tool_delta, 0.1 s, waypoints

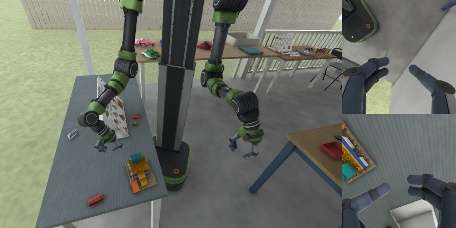R -278 760 556, -5 100 -1, -100 -5 -2, 29, tips 0 -24 129, 12 22 131, -12 22 131. L 350 566 443, 0 100 0, 67 0 -74, 38, tips 0 28 146, 12 -26 146, -12 -27 147. Base. Camera 879, 5 65 76, 100 -8 0

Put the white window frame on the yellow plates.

R485546509501501455493t500503500i500497500m500497500 L501500500500500501499t500499499i500501500m500501500 B500500500
